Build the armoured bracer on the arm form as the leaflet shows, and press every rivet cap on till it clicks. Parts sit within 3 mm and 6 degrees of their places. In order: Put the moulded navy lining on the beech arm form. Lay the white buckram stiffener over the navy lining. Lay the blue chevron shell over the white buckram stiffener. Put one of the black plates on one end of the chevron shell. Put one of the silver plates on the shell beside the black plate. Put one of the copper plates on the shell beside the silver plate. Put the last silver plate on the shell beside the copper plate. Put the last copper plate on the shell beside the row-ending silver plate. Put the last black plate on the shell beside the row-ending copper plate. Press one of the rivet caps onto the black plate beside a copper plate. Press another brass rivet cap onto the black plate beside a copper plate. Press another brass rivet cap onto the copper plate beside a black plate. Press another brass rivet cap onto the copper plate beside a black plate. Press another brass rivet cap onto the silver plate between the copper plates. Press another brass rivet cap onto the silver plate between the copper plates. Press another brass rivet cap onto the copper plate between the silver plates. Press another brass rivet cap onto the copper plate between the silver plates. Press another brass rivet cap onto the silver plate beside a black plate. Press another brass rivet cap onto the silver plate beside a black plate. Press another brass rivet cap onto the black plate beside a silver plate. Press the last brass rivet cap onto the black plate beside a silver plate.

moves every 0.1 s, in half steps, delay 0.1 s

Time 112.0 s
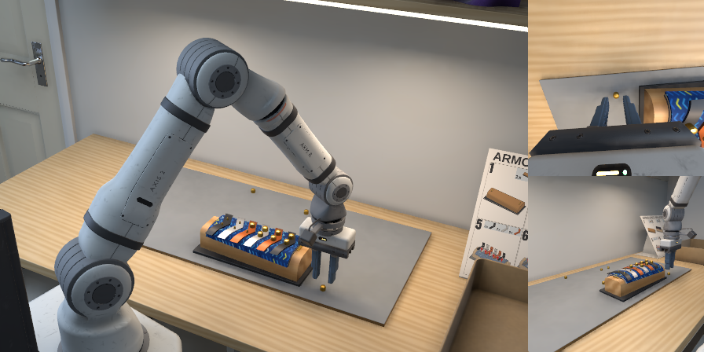C528 R537716532500600500410500544025e482590502

hold
hold
R500498500
hold
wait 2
R500514500
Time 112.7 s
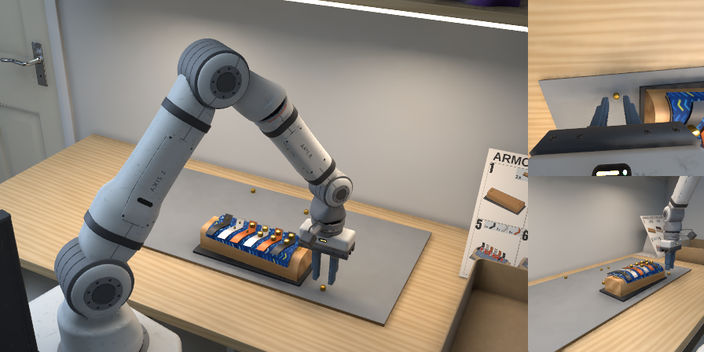C528 R537717532500600500410500544025e482590502

R498528501
R498530501
R500520500500500500475
R500508500
hold
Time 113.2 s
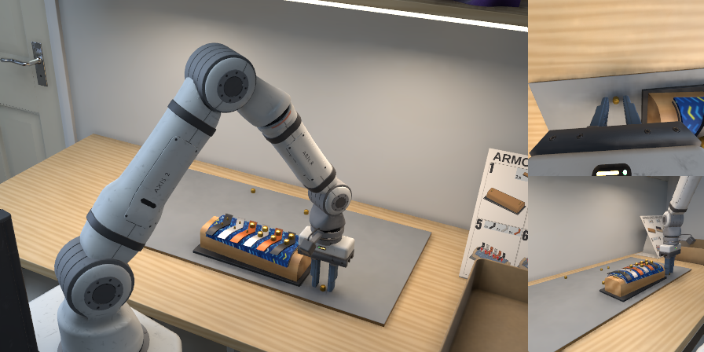C528 R537722532500600500410500544025e485593503

hold
hold
hold
R500496500
R498478501
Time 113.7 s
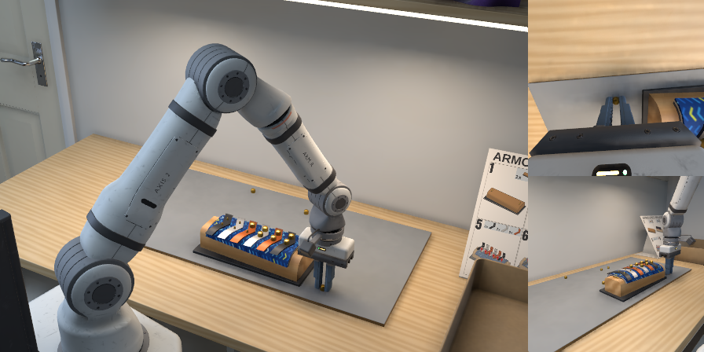C528 R537722532500600500410500544012e485593503

R495456504
R483428511
R469412522
R444416539
R421434552
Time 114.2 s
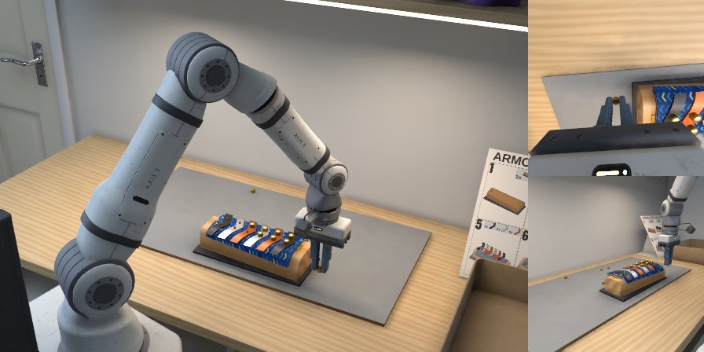C528 R534709534501600500410501544012e476586500

R406460564
R395480570
R395496573
R399502569
R418506557
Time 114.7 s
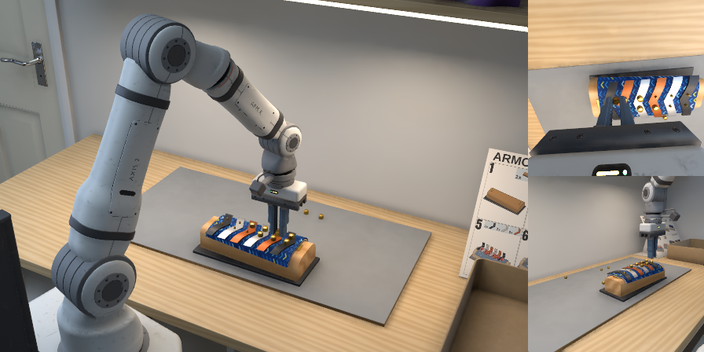C528 R509699551501600500410501544012e459580502

R438506541
R463508524
R480508513
R492506506
hold
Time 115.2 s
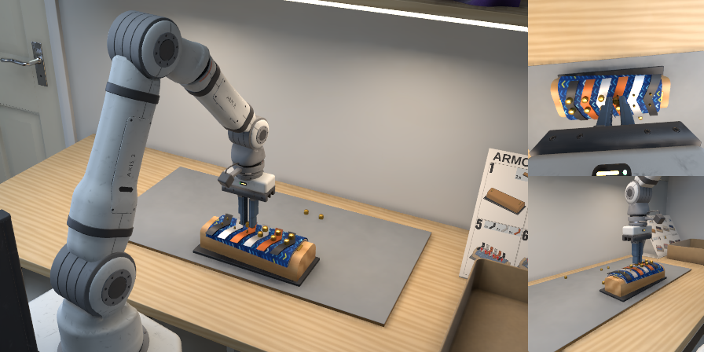C528 R495700561500600500410500544012e454580506

hold
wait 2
R500508500
R500516500
R500518500
R500518500
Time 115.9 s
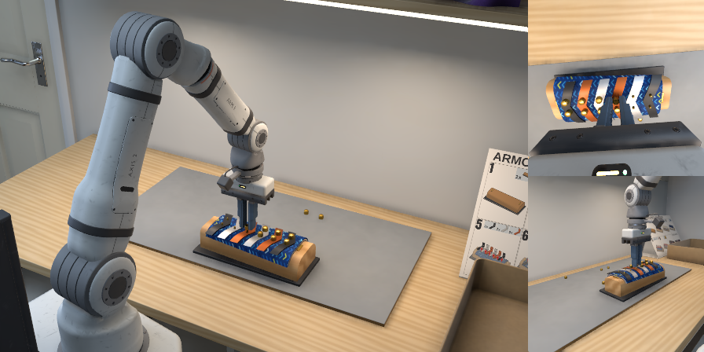C528 R495703561500600500410500544012e455580507

R500516500
R500516500
hold
hold
R500506500
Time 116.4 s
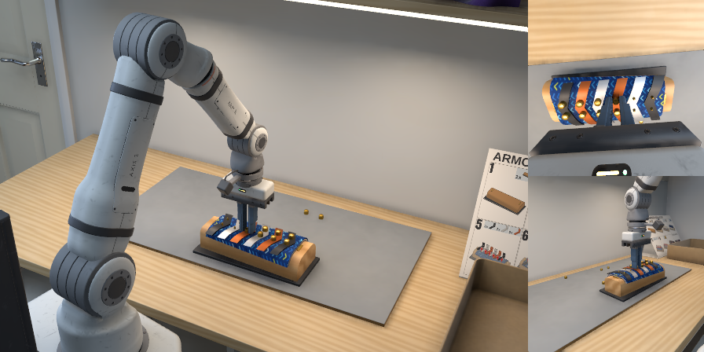C528 R495705561500600500410500544012e456581508

R500502500500500500510
R500500500500500500507
hold
hold
R500496500
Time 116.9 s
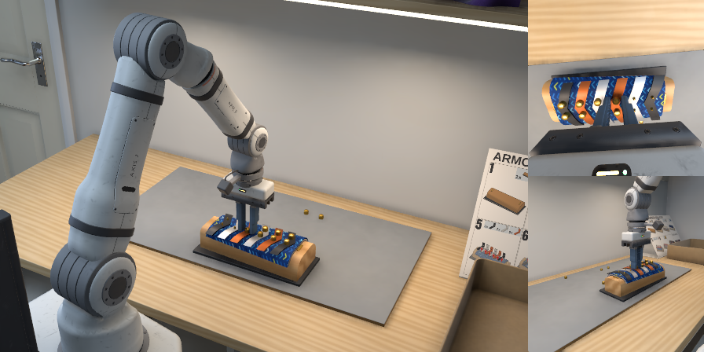C528 R495705561500600500410500544019e456581508

R501482502
R506466508500500500506
R524468534
R546480561
R564496584
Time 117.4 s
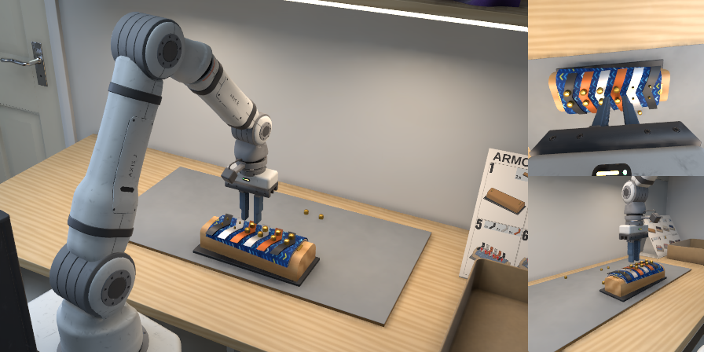C528 R498699566500600500410500544025e455581508

R573502595
R575506601
R575512601
R573520598
R569528593
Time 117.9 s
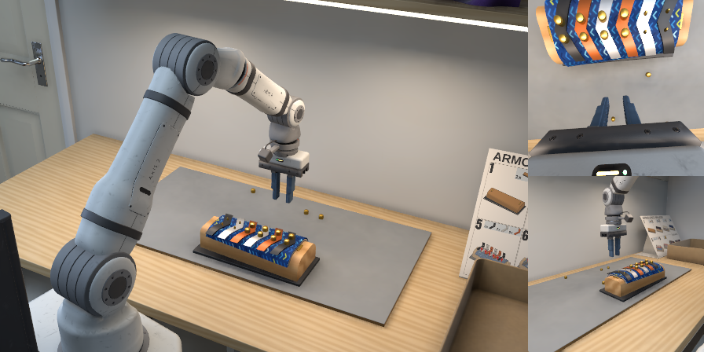C528 R515700589500600500410500544025e468594525

R563542583
R554554572
R538556551
R521552529
R509536511
